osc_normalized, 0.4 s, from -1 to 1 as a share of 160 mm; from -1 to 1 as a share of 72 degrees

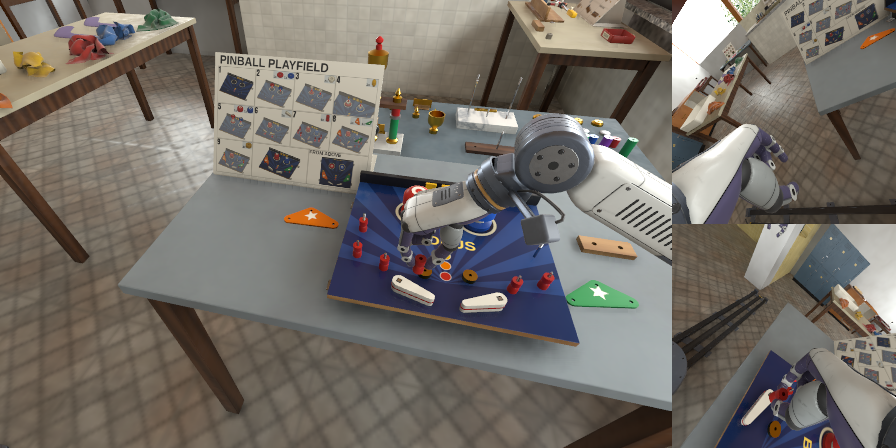R 418 -213 940, 1 1 -100, 43 90 1, 4, tips 16 33 124, 16 59 125, 7 45 63, -10 42 56, -22 41 51. L 379 443 1007, 0 0 -100, -99 10 0, 18, tips 15 -24 124, 15 -70 125, 6 -44 74, -10 -40 66, -21 -39 59. Base. Head -13 44. Camera 130 -18 1329, 70 -16 -70, -22 -98 0

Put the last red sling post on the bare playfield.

[0.074, -0.599, -0.001, 0.000, 0.000, 0.000, 1.00, 0.000, 0.000, 0.000, 0.000, 0.000, 0.000, 0.000, 0.000, 0.000, 0.000, 0.000, 0.000, 0.000, 0.000, 0.000, 0.000, 0.000, 0.000, 0.000, 0.000, 0.000, 0.63, 0.000, 0.000, 0.000, 0.000, 0.000, 0.000, 0.000, 0.000, 0.000, 0.000, 0.000, 0.000, 0.000, 0.000, 0.000, 0.000, 0.000, 0.000, 0.000, 0.000]
